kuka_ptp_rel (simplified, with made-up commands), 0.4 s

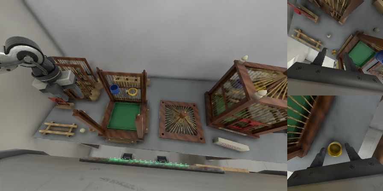R joints 63 77 -117 41 -29 51 -90, 314 -671 30, 23 12 -97, 48 -87 0, 62. L joints 98 82 -106 126 -94 83 -118, 330 332 201, 0 0 -100, 32 -95 0, 54. Torso joints 428. Base. Head 4 55. Camera 112 5 550, 57 4 -82, 7 -100 0

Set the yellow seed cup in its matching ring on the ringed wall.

R: PTP_REL {A1 -0.07, A2 -0.06, A3 0.03, A4 -0.07, A5 0.08, A6 0.02, A7 -0.05}
R: GRIP(23.2)
